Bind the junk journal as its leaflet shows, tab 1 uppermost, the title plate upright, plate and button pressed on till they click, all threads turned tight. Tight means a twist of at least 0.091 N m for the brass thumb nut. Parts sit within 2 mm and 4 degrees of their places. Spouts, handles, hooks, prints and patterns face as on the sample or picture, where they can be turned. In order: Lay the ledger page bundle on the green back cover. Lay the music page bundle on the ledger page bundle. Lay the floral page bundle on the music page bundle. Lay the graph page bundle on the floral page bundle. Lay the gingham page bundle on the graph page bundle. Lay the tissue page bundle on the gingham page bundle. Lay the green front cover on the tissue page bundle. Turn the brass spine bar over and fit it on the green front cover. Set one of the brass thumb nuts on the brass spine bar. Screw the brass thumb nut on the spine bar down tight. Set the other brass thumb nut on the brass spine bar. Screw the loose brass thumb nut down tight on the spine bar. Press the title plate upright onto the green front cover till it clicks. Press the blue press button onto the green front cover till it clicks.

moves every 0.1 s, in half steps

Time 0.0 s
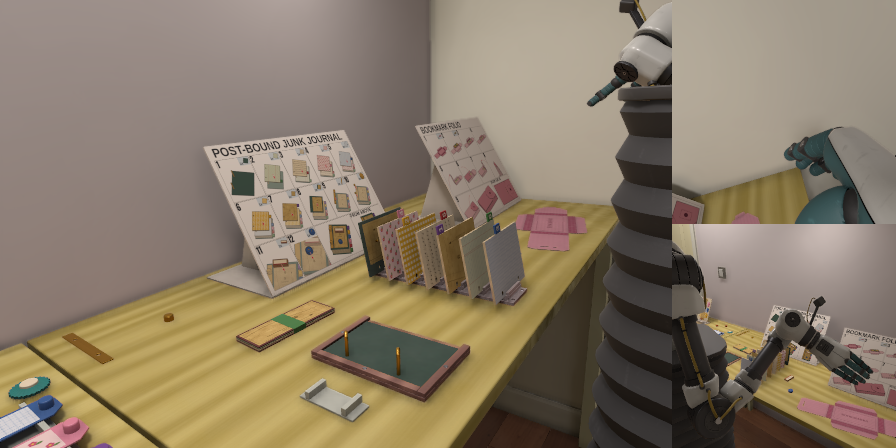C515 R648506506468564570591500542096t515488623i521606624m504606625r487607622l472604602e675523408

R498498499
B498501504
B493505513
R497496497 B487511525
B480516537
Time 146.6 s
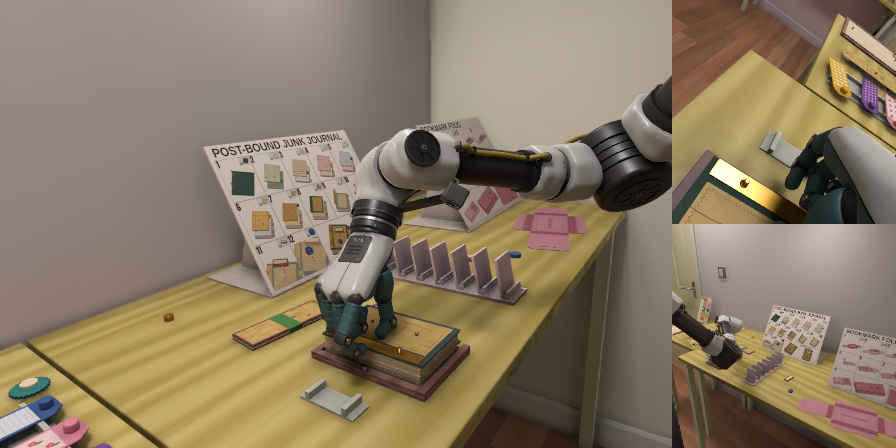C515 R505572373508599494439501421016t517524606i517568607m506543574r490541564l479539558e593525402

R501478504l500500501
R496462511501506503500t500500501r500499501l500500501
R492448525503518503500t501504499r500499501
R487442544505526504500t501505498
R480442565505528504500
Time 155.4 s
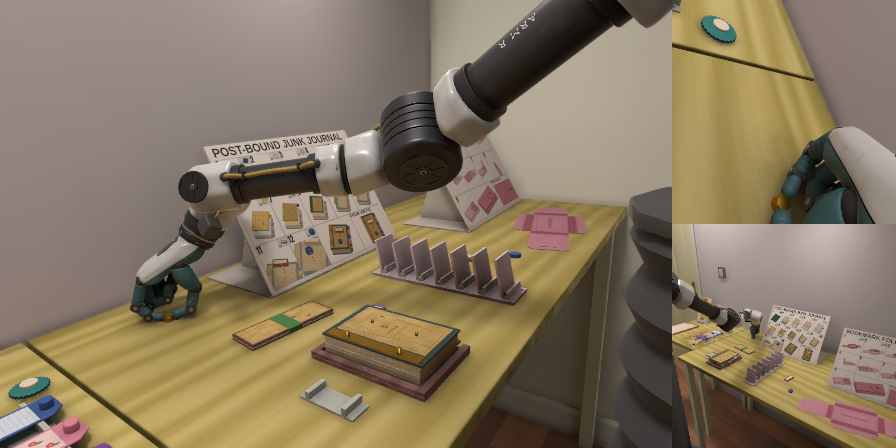C515 R429580415500600500402500480003t518533606i518559608m506543566r491541559l479540553e524513392

R506476496501498503500m500501499r499501499l500501499
R506464494504492512500
R510452489506484519500
R513436475509478524500
R516424459509476524500t500502498r500501500
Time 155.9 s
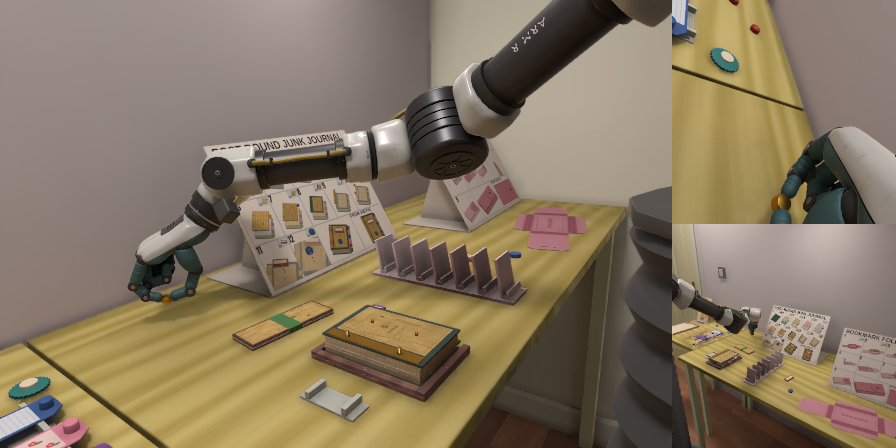C515 R430569412486599505406488468003t518533606i518559608m506544565r490542558l478541553e535511402

R520426441509476524500t500503498i501495498r500501499
R523434432511476523500t500504498m500501499l500500499
R525448420511478523500t500504498i501494497r500501498
R525460415511478523500t500505498i501493497m500500498l500500499
R527472410513478524500t500506497i501493496m500500499
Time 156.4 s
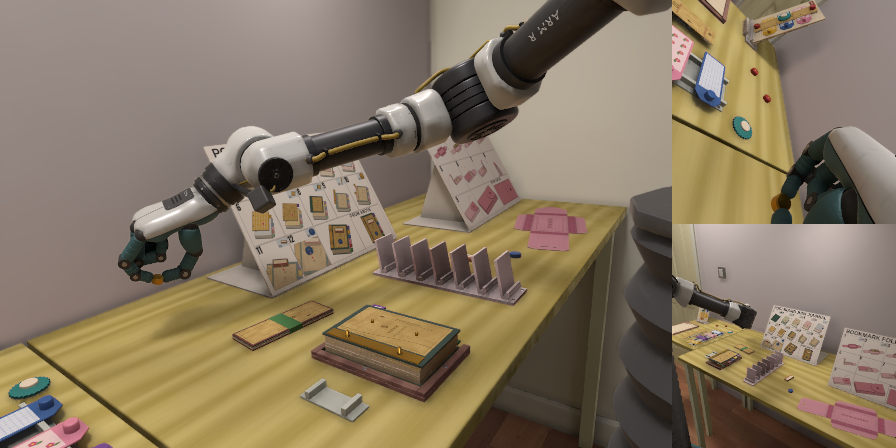C515 R434556394465593510418474448003t518534606i518558608m506545563r490543556l478541552e548501415

R527478410514478522500
R523486419512480519500t501507497i502491496
R518492436511484517500t500505498i501494497
R512498460507490511500t500503499i501496498
Rm500500501r500500501
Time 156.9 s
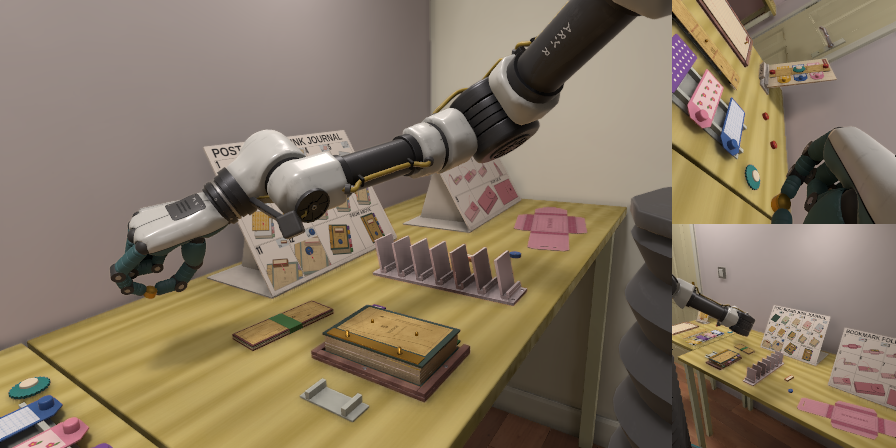C515 R438553379451586512430470436003t517534606i518558608m506545563r490543556l478541551e554508413

Rl501500501
Rm500499502
hold
R503496499
R503494499
R501484498e500490500
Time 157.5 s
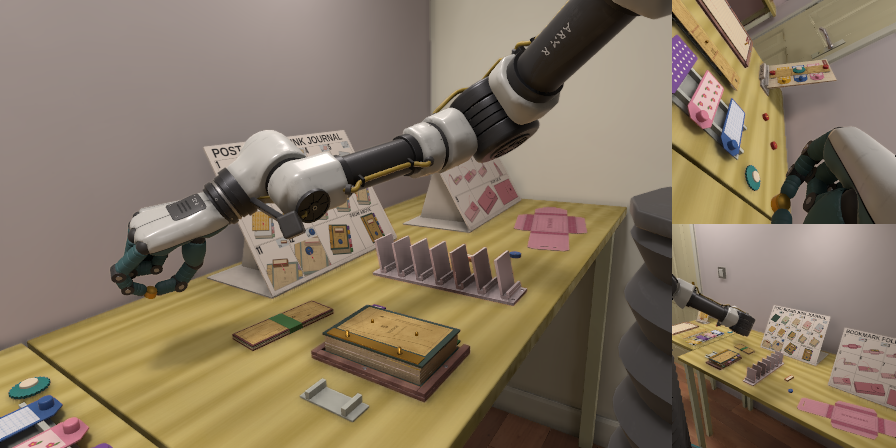C515 R438553379451586512430469436002t517534606i519558608m506544565r490543557l479541552e554507413

R501468498e501478496
R501452498e504464495
R503450499e504462493
R503460499e504468493
R503476499e503482497
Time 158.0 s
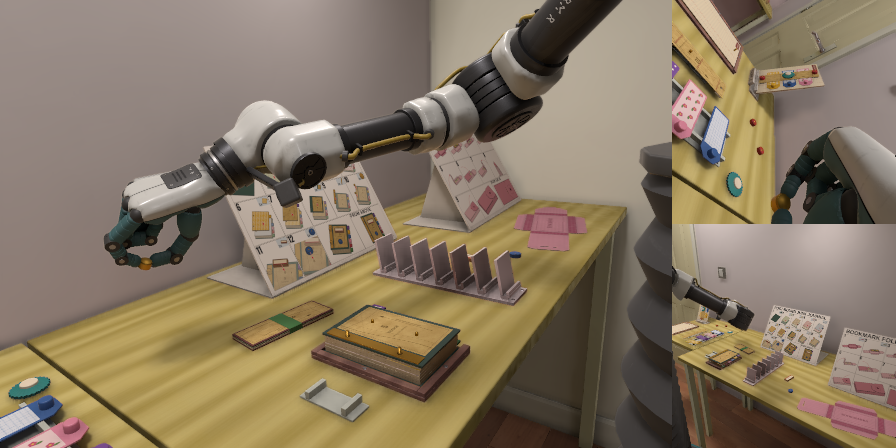C515 R438544379451586512430469436002t517534606i519558608m506544565r490543557l479541552e554500412

hold
R501498498
hold
hold
hold
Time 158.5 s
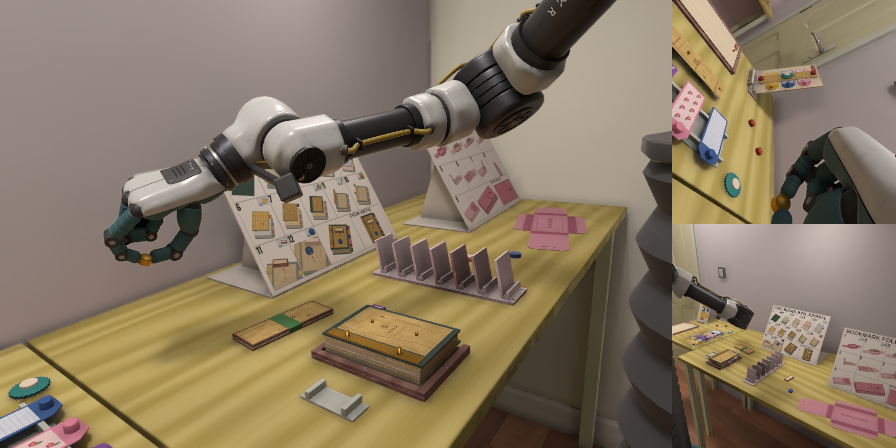C515 R438543379451586512430469436002t517534606i519558608m506544565r490543557l479541552e554499412

B499500499
B492501492
B478503479
B462506465
B451508455
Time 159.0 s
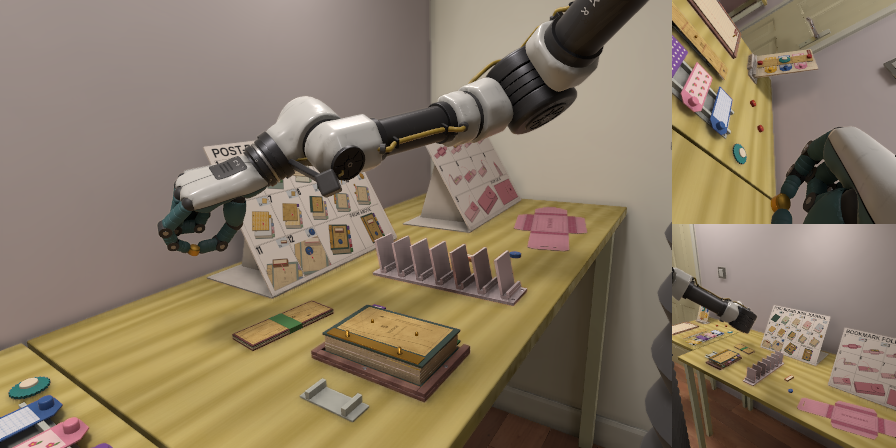C515 R454544392453587516425470441002t517534606i519558608m506544565r490543557l479541552e570498416

B446510450
B447509450
B453508455
B464506466
B479504480
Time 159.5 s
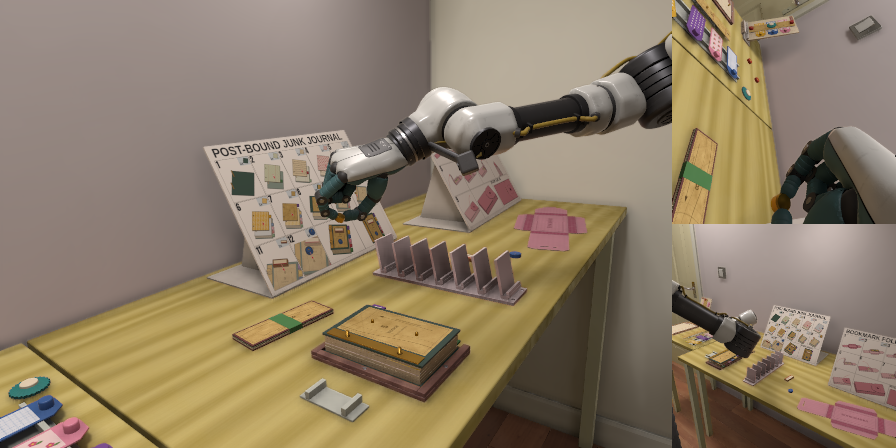C515 R496542416455586523417469453002t517534606i519558608m506544565r490543557l479541552e615499421

hold
hold
hold
hold
hold
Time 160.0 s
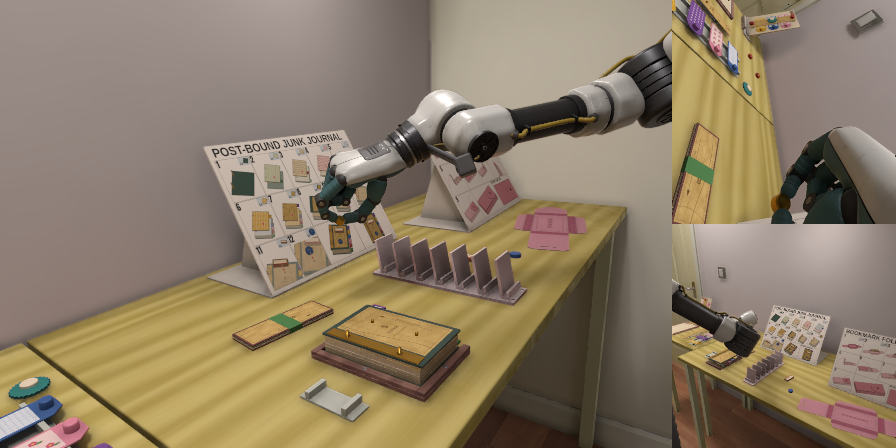C515 R497544417456587523416470454002t517534606i519558608m506544565r490543557l479541552e618499421

hold
hold
hold
Rt501503499r500499501
hold
